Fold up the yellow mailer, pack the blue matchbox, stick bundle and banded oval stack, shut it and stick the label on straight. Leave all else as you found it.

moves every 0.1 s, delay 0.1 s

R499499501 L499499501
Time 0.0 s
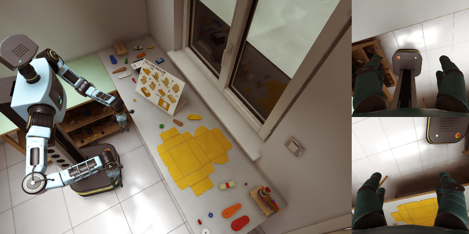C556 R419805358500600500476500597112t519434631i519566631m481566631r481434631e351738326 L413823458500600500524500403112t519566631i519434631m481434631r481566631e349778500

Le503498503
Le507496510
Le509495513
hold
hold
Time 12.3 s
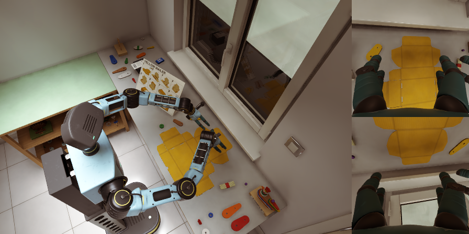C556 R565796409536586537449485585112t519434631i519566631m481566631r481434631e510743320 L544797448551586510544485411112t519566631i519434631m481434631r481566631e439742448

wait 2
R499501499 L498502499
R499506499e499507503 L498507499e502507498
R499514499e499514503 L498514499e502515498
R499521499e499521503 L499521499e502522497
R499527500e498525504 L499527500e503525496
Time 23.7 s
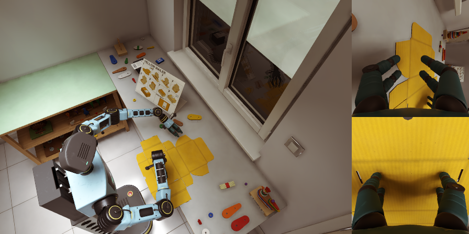C556 R476857386500600500455500589112t519434631i519566631m481566631r481434631e485799310 L508845451567558454531422446040t519528631i519472631m481472631r481528631e400794452

R498505498504500492500
R498505497505500489500t500501500
R498505498506500488500
R498504498506500488500
R499504498506500489500 L501499498
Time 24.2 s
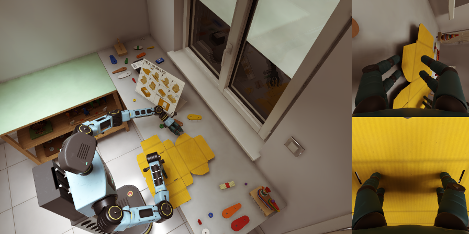C556 R476857386513599507455500589112t519433631i519566631m481566631r481434631e485800308 L509845452569554451529418451040t519528631i519472631m481472631r481528631e404794449

R499504498504500492500 L506499489
L511499478
L515500470
R501502499 L515500469
R499495498501500497500t500501501i500499501 L511499478
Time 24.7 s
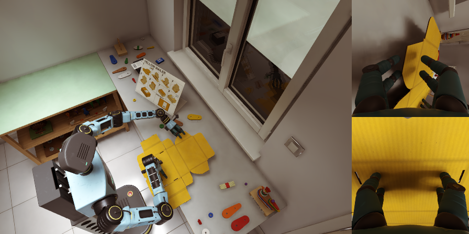C556 R475857386521597512455499589112t519433631i519567631m481566631r481434631e485801306 L513845445568554451529418451040t519528631i519472631m481472631r481528631e405795448

R499488496502500494500 L505499489
R505483493504500490500t500501500
R514483490506500487500
R523486488508500485500t500500499e510489482
R529489488509500483500t500499500i500500499
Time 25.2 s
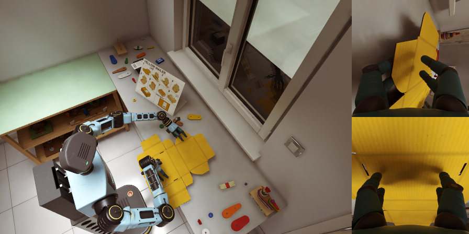C556 R479852383533593517455500589112t519435631i519566632m481566631r481434631e486800303 L515845441568554451529418451040t519528631i519472631m481472631r481528631e406796447

R528493488508500484500
R524498490506500487500
R515506493504500492500
R507513497502500496500
R501518498
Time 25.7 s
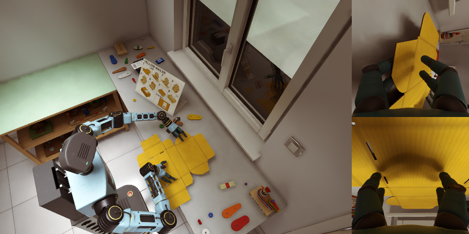C556 R489851380550583526455500589112t519434631i519566631m481566631r481434631e489797295 L515845441568554451529418451040t519528631i519472631m481472631r481528631e406796447

R499518499
R499513499
hold
Lm500502499
Rt502501500i500501501
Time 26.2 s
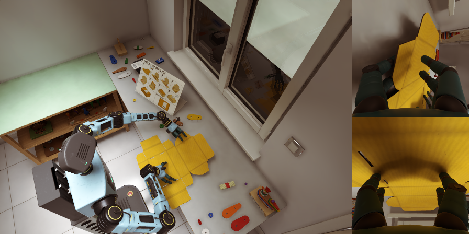C556 R490854380551582526455499589112t517433631i519565631m481566631r481434631e488798294 L515845441569554451529418451040t519528631i519472631m481470632r481528631e406796447

Lm500503499
Lm500504499
Rt503501500 L499498499501501500500
Rt503501501 L498497498504505498500
L496495497508511495500m500505499
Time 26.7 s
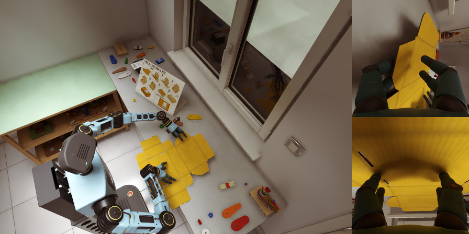C556 R490854380551582527455499589112t517433630i519566632m481566631r481434631e488798294 L515845441569554451529418450040t519528631i519472631m481470631r481528631e406796447

Rt503502501i500501499 L494494497511515494500
L493493496512516493500
Rt504502501 L492493496512516493500
L492492496512517493500
L491490496511517492500m500504500
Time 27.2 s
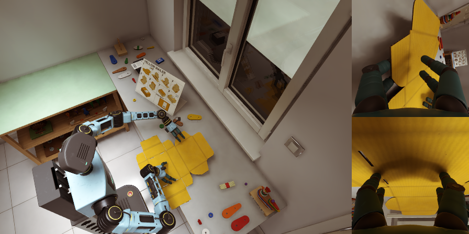C556 R490854380551582526455499589112t518433631i519566631m481566631r481434631e488798294 L512843439563555445507426433041t519528631i519471631m481472631r481528631e406795448

L490489495511517492500i500501500
L489488495511517492500
Rt504503500 L489487495511517492500
L489488495510517492500i500503499
Ri500502500 L488488494510517492500m500501499
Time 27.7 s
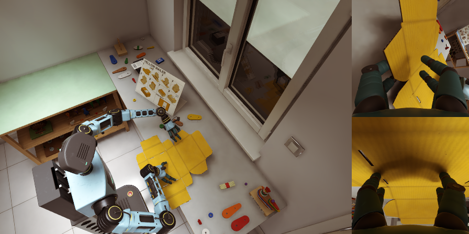C556 R490854380551582526454500589112t518433631i519566631m481566631r481434631e488798294 L508838438556558440481438423042t519528631i519470631m481474631r481528631e405793450

L487488494510517492500
Ri500501500 L485488494511517492500i500504500
Rt503503502 L485489493511517492500m500501500
L484489493510517492500i500505500m500500501
L483490492510518492500
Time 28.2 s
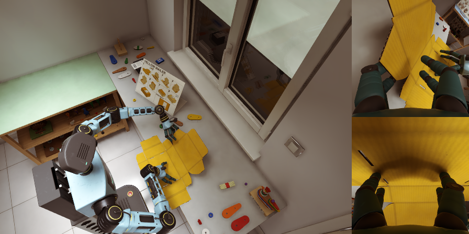C556 R490854380551582527454500589112t519434631i519566631m481566631r481434631e488798294 L501833435547562437452458423042t519528631i519470631m481473631r481528631e402791453

R498509498500501500500 L483490492510518492500i500506499
L481490491510517492500i500506499m500499500
L479491490510517492500
Ri500501499 L477493489510517492500i500506499
L476494489510517492500i500507499
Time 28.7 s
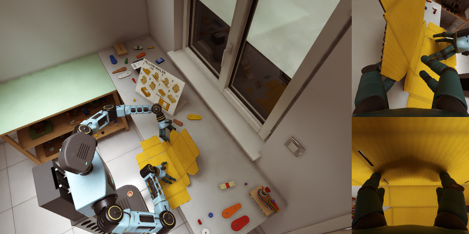C556 R490854380551582526454500589112t519434631i519566631m481566631r481434631e488798294 L493829432539566436431475432042t519528631i519471631m481472631r481528631e396789456

L475496488511516491500
L474497487512514490500
L473501487512512489500
L473503486513510487500
Rt503504501 L473506486513508486500
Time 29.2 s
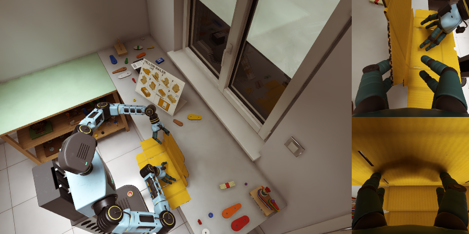C556 R490854380551582526455500589112t518434631i519566630m481566631r481434631e488798295 L481828427536572441414501449039t519528631i519473631m481472631r481528631e386787459

L474508486513506485500i500503500
Ri500500501 L474510486513505484500
L474512487513505484500i500502500
L474513487512505484500
L478512489511504486500i500501500
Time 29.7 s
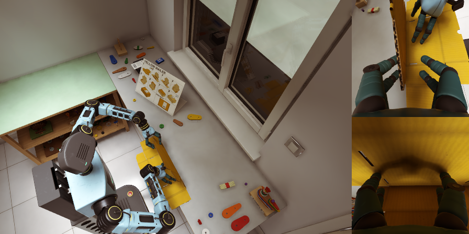C556 R490854380551582526455500589112t518434631i519567631m481566631r481434631e488798294 L469832421550573453414532460038t519528631i519474631m481472631r481528631e369783462

L492505498504501495500
L508498508496497505500
L519493515490494512500i500501499
Rt504503501i500499500 L523492518488493514500
L523492518488493514500
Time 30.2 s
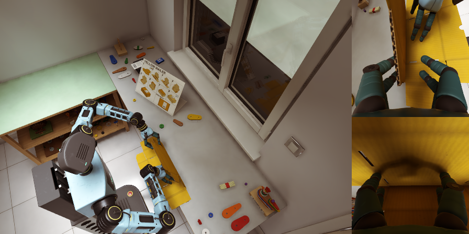C556 R490854380551582526455500589112t518434631i519567631m481566631r481434631e488798294 L470833423550573454415532458039t519528631i519473631m481472631r481528631e366782462

L522493518488493514500
L520496519488492514500i500501500
Rt504504502 L519499520489492514500
L517503521489491514500
L516506521490490514500
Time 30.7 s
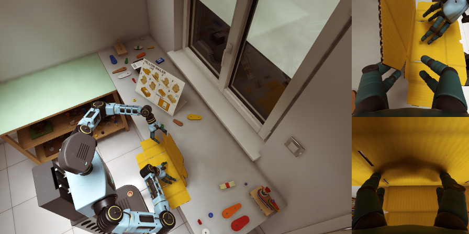C556 R490854380551582526455500589112t519434631i519566631m481566631r481434631e488798294 L479831432540573445417503445040t519528631i519472631m481472631r481528631e379786460

L516508521490489514500
Ri500499501 L516509521490489513500i500501500
L516509521490490513500i500501500
L514509520491491512500i500499500
R499509499t504504501 L510506514494493509500
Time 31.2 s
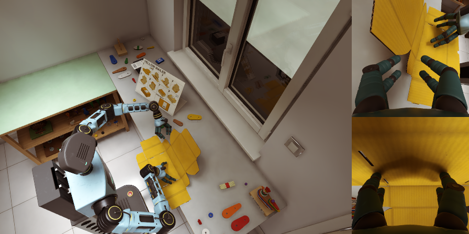C556 R490854380551582526455500589112t519434631i519566631m481566631r481434631e488798294 L486834441533571438428476435039t519528631i519473631m481472631r481528631e392788457

hold
Ri500498500
hold
hold
Ri500498501
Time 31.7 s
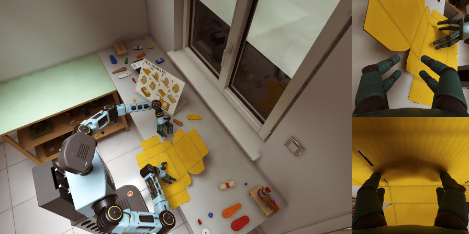C556 R490854380551582526454500589112t519433631i519566631m481566631r481434631e488798294 L488836444532571437433469432040t519528631i519472631m481472631r481528631e398788456

hold
hold
L501500500
Rt503505501
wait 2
Rt503505502
L499502499500499501500
L495512498496495504500
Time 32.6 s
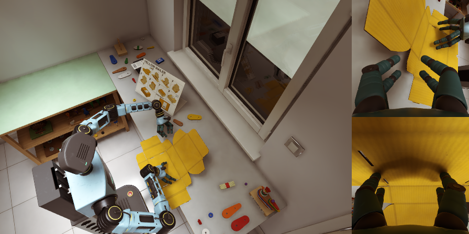C556 R490854380551582526454500589112t519434630i519567631m481566631r481434631e488798294 L488836444532571437433470432040t519528631i519472631m481472631r481528631e398788456

L492524496493490509500
Rt503505502i500497502 L489532495491486512500
L489534493490485512500
L494528487492488510500
Rt503505502 L500520480495491507500
